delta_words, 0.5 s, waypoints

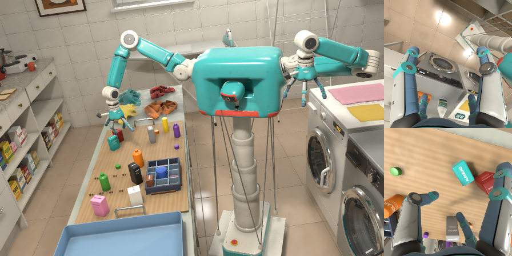R -502 851 1650, 0 100 -1, 50 1 87, 50, tips 0 -32 123, 96 0 108, 0 32 123, -95 0 110. L 370 574 1227, 0 100 0, -95 0 31, 126, tips 0 73 123, 73 0 123, 0 -73 123, -73 0 123. Base. Camera 996, -6 47 88, 99 12 0

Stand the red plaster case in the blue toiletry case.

R left 49 down 14 away 100 cw 8 close 1t500500500i500500500m500500500r498500498 L right 0 B500500500
